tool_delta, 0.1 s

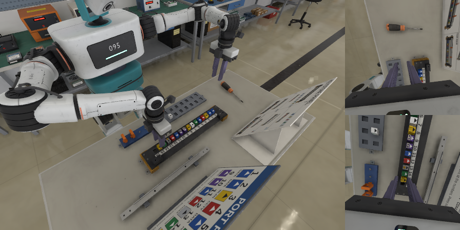R -67 590 353, 0 100 0, 62 0 -79, 32. L 232 497 692, 0 100 0, 61 0 -79, 32. Base. Camera 679, -1 76 65, 100 1 0

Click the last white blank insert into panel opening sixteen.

R528478490500500500500 L500500500 B500500500
